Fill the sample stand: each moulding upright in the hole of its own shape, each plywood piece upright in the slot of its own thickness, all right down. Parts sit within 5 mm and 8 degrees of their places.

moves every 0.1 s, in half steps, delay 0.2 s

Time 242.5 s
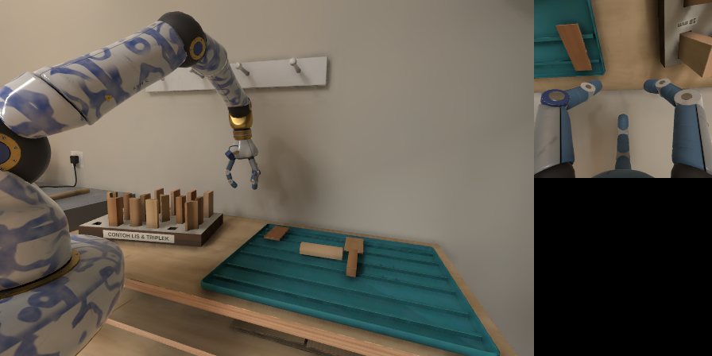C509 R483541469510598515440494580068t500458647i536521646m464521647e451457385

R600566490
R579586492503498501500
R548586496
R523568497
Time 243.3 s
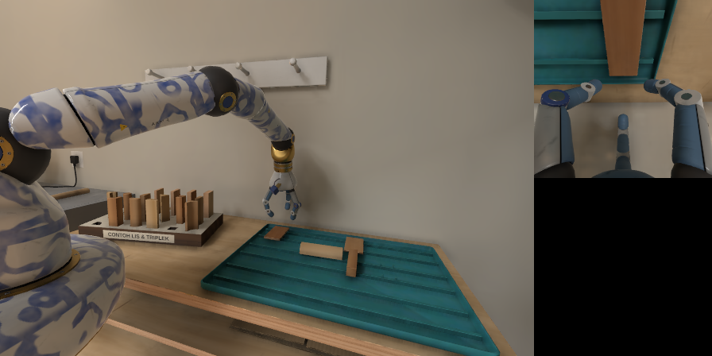C509 R511564466507598519436489576068t500458647i536521646m464521647e467480386

R498512501
R496526501
R497536499
R497540499
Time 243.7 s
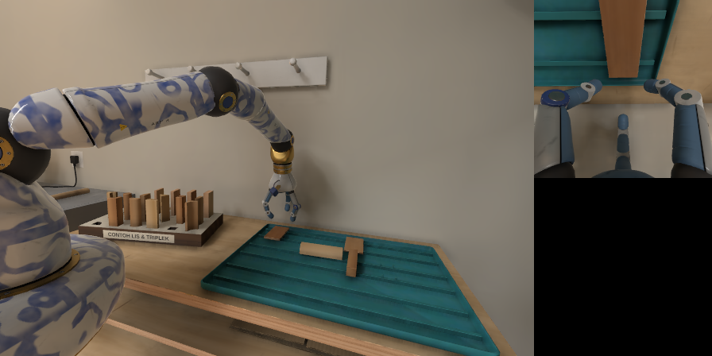C509 R511566466507598520436489576068t500458647i536521646m464521647e468480386

R500534500
R500524500t500503500i498499500m502498500
R499512498t500505500i496498500m504497500
R497504499
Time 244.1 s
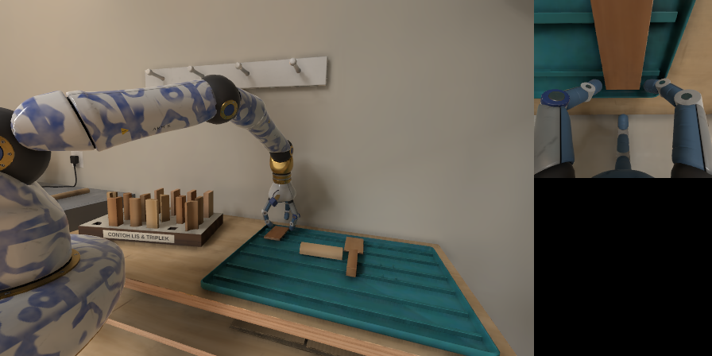C509 R511573466507598519436490576068t500458647i536521646m464521647e468484387

R499500496t500505500i496498500m505497500
R499500496t500504500i496498500m504498500
Rt500502500i498499500e505502496
hold
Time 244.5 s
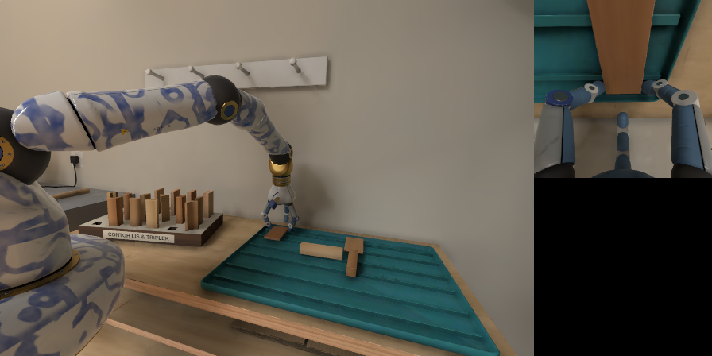C509 R510575465507598520436490576058t500463647i533519646m468518647e468484387

Rm501500499
Rt500503499i497497499m502499499
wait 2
R500486500i498497500
R500470500t500502500
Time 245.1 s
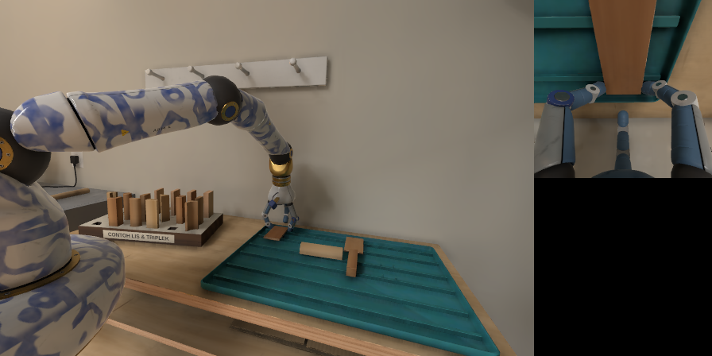C509 R510575465507598520436489576054t500465646i532519646m472517646e469484386

R499454496
R496448491
R493448481
R490450474
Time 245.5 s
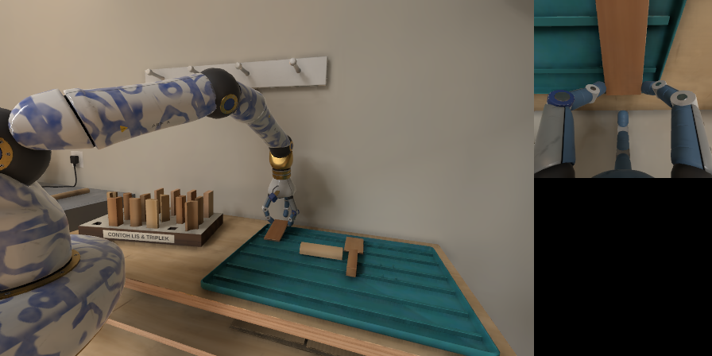C509 R510568465507598520436489576054t500465647i532519647m472516646e468481386

R488454466
R486456465498500501500
R488454470494500502500
R492448480489498504500
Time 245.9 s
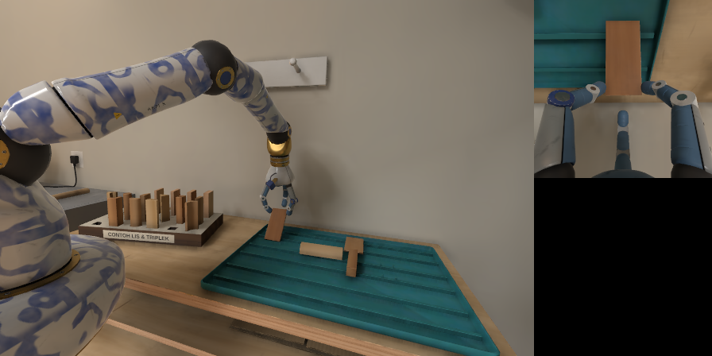C509 R508556458508598520436490577054t500464647i532519647m472516646e467468378

R494442490483498507500
R487442494480500508500
R466456490474500510500
R444474479470500512500
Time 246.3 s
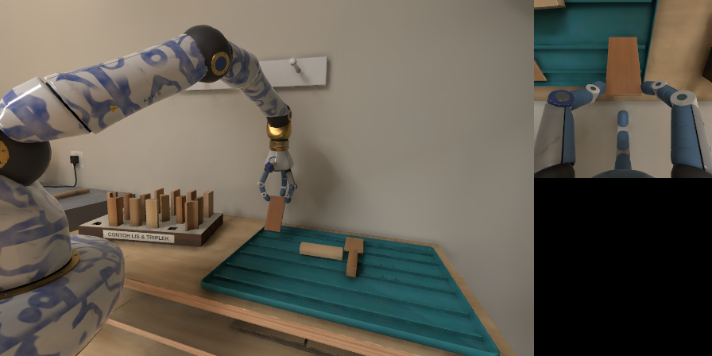C509 R506546455504599511436494577054t500464647i532519647m472516646e465465378

R429490473468500511500
R423500468466500512500
R418506468465500514500
R418508468467500513500
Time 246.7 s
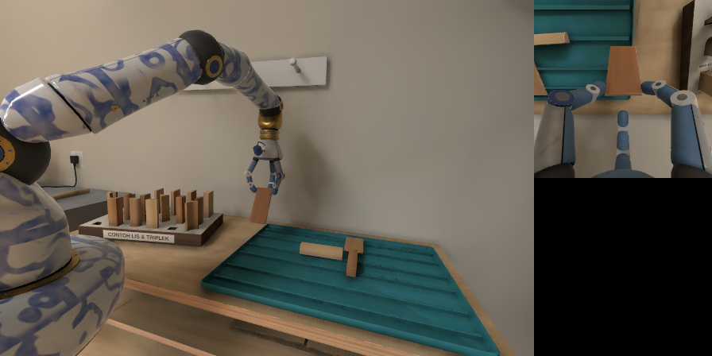C509 R494541450497599490436505577054t500464647i532519647m472516646e460465383

R423508468471500509500e488500513
R432506469477500507500e491494504
R447504476487500505500
R462502485493500505500
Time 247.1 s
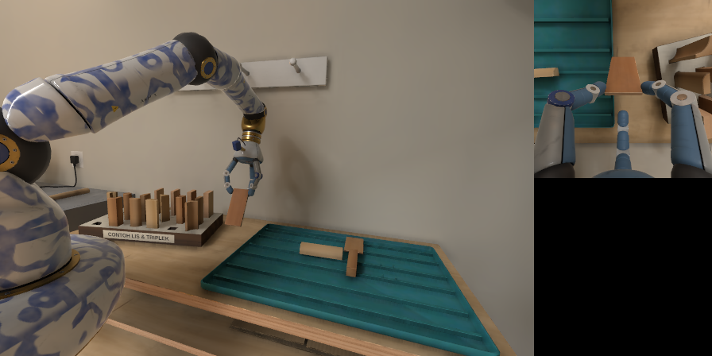C509 R477542442490595469436517575054t500464647i532519647m472516646e456465387

R479500491
hold
hold
hold
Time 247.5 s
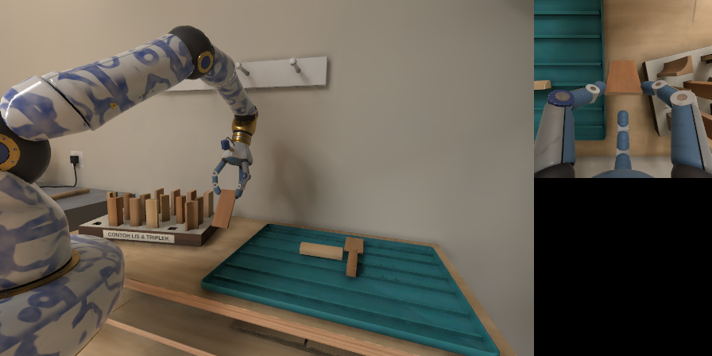C509 R470543439487593465435519574054t500464647i532519647m472516646e455462387

R496482501t500505499i494494498m504498499
R491460504501498502500t500506499i493494498m505497499
R467434515507486506500i492493498m505497499
R442420527512470513500t500507498
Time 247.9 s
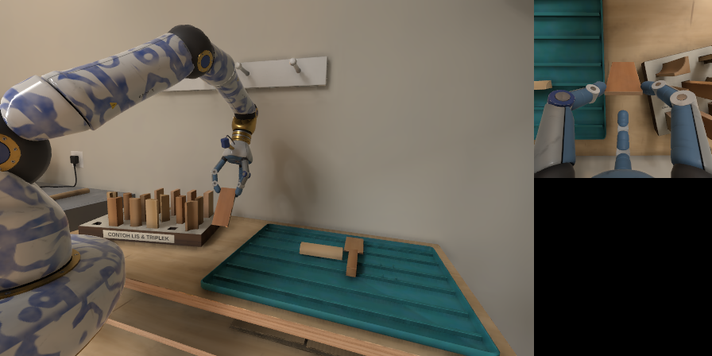C509 R469539440487593465435518573051t500465647i531519646m474515645e454461386

R418424537516454517500i494493498
R403438543521444520500
R397456545523440519500
R399468545523438519500
